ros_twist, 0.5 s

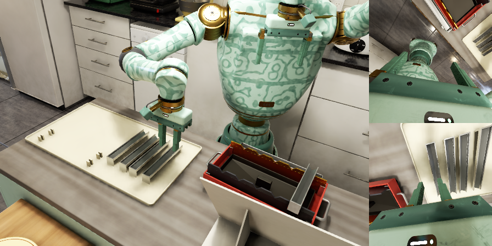R 482 -366 95, 4 -2 -100, -51 -86 0, 34. L 344 -59 307, 0 0 -100, 0 -100 0, 110. Base. Camera 1143 -341 617, -83 2 -56, -1 100 4

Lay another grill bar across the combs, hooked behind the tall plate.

right_twist: {linear: {x: -0.011, y: -0.025, z: -0.064}, angular: {x: 0.00, y: 0.00, z: 0.00}}
right_gripper: {position: 0.034}
left_twist: {linear: {x: 0.000, y: 0.000, z: 0.000}, angular: {x: 0.00, y: 0.00, z: 0.00}}
left_gripper: {position: 0.110}
cmd_vel: {linear: {x: 0.000, y: 0.000}, angular: {z: 0.000}}
